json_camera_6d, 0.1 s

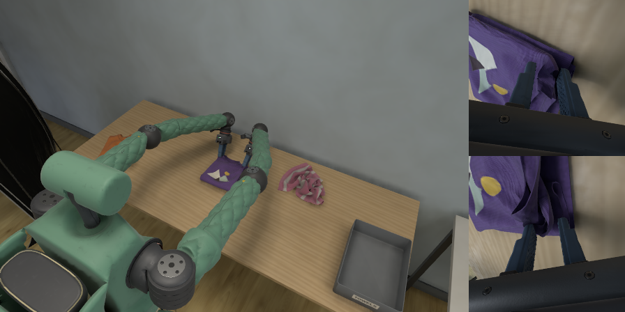R 63 45 1801, -37 88 28, 38 -13 92, 28. L -77 -8 1857, -18 96 20, 44 -11 89, 28. Base. Camera 1332, 1 -72 -70
{"right": {"position": [0.063, 0.045, 1.801], "rotation": [-0.847, -0.449, 0.285, 0.377, -0.129, 0.917], "gripper": 0.028}, "left": {"position": [-0.077, -0.008, 1.857], "rotation": [-0.882, -0.248, 0.401, 0.437, -0.109, 0.893], "gripper": 0.028}, "base": [0.000, 0.000, 0.000]}

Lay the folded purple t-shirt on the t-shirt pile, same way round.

{"right": {"position": [0.066, 0.037, 1.799], "rotation": [-0.850, -0.446, 0.281, 0.390, -0.175, 0.904], "gripper": 0.028}, "left": {"position": [-0.075, -0.018, 1.856], "rotation": [-0.881, -0.258, 0.398, 0.443, -0.148, 0.884], "gripper": 0.028}, "base": [0.000, 0.000, 0.000]}
